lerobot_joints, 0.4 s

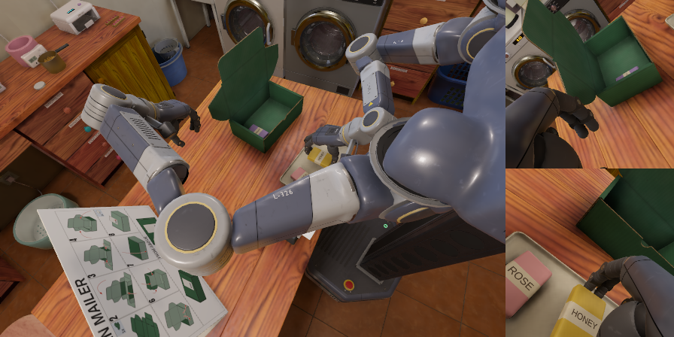R joints 3 55 -107 119 16 -108 108, 280 36 873, 0 -1 -100, 100 10 0, 71, tips 15 1 125, 23 87 126, 6 86 125, -10 42 59, -22 41 54. L joints 52 95 -90 58 129 -81 -76, 557 299 1044, 2 0 -100, -19 98 0, 41, tips 15 -19 124, 24 -75 125, 6 -75 125, -10 -40 66, -21 -39 60. Torso joints 596. Base. Camera 121 453 1550, 39 -31 -87, -75 -65 -10
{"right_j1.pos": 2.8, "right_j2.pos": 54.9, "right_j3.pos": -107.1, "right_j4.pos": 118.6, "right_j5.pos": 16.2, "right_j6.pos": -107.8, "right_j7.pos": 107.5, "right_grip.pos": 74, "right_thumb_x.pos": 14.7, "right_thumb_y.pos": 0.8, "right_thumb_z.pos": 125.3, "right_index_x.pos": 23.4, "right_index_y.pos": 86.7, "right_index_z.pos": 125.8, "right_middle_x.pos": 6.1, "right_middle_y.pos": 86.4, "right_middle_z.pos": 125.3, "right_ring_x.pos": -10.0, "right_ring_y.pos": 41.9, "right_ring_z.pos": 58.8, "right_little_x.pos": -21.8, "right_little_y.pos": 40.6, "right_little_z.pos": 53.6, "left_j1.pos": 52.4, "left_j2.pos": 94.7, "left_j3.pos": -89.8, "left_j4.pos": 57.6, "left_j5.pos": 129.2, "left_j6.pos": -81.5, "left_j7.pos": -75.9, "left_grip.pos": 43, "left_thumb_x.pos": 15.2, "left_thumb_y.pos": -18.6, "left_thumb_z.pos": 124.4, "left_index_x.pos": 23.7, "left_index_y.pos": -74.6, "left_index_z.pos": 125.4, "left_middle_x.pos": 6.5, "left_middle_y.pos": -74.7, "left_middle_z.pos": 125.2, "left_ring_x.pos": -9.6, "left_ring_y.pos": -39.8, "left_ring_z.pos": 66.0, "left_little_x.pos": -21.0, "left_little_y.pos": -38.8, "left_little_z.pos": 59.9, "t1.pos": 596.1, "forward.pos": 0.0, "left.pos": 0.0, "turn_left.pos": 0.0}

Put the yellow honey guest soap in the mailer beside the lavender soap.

{"right_j1.pos": 10.8, "right_j2.pos": 62.7, "right_j3.pos": -97.8, "right_j4.pos": 116.8, "right_j5.pos": 25.1, "right_j6.pos": -102.1, "right_j7.pos": 97.0, "right_grip.pos": 57, "right_thumb_x.pos": 14.9, "right_thumb_y.pos": 16.9, "right_thumb_z.pos": 125.3, "right_index_x.pos": 23.4, "right_index_y.pos": 79.7, "right_index_z.pos": 125.8, "right_middle_x.pos": 6.1, "right_middle_y.pos": 78.4, "right_middle_z.pos": 124.3, "right_ring_x.pos": -10.0, "right_ring_y.pos": 42.9, "right_ring_z.pos": 56.8, "right_little_x.pos": -21.7, "right_little_y.pos": 41.4, "right_little_z.pos": 52.0, "left_j1.pos": 52.5, "left_j2.pos": 94.7, "left_j3.pos": -89.8, "left_j4.pos": 57.7, "left_j5.pos": 129.3, "left_j6.pos": -81.5, "left_j7.pos": -75.9, "left_grip.pos": 42, "left_thumb_x.pos": 15.3, "left_thumb_y.pos": -18.7, "left_thumb_z.pos": 124.5, "left_index_x.pos": 23.7, "left_index_y.pos": -74.4, "left_index_z.pos": 125.3, "left_middle_x.pos": 6.7, "left_middle_y.pos": -74.1, "left_middle_z.pos": 125.3, "left_ring_x.pos": -9.6, "left_ring_y.pos": -39.9, "left_ring_z.pos": 66.0, "left_little_x.pos": -20.8, "left_little_y.pos": -38.7, "left_little_z.pos": 60.0, "t1.pos": 596.0, "forward.pos": 0.0, "left.pos": 0.0, "turn_left.pos": 0.0}
